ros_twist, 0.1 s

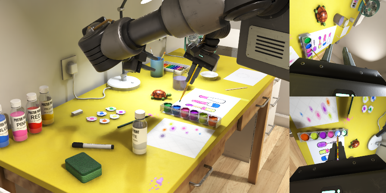R 486 -12 145, 30 19 -93, 79 50 36, 6. L 625 54 178, 5 -88 -46, 27 -44 86, 33. Camera -398 806 591, 75 -53 -40, -57 -82 1

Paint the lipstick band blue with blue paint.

right_twist: {linear: {x: 0.030, y: 0.018, z: -0.030}, angular: {x: 0.00, y: 0.00, z: 0.00}}
right_gripper: {position: 0.000}
left_twist: {linear: {x: 0.000, y: 0.000, z: 0.000}, angular: {x: 0.00, y: 0.00, z: 0.00}}
left_gripper: {position: 0.033}
